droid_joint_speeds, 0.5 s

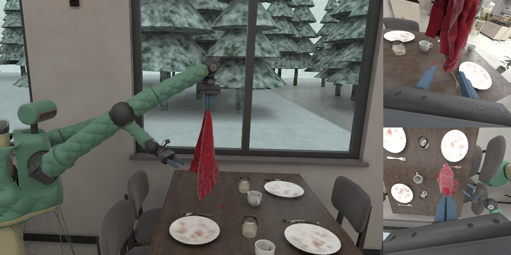R joints 138 36 -128 40 119 -114 -76, 855 -596 596, 0 0 -100, -96 29 1, 2. L joints 107 1 -103 91 39 -26 75, 768 -439 238, 46 -80 -37, -87 -50 0, 55. Torso joints 477. Camera -31 -1874 843, 51 83 -23, 85 -52 1

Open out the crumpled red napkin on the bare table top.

[0.00, 0.00, 0.00, 0.00, 0.00, 0.00, 0.00, 0.97, 0.00, 0.00, 0.00, 0.00, 0.00, 0.00, 0.00, 0.50, 0.000]
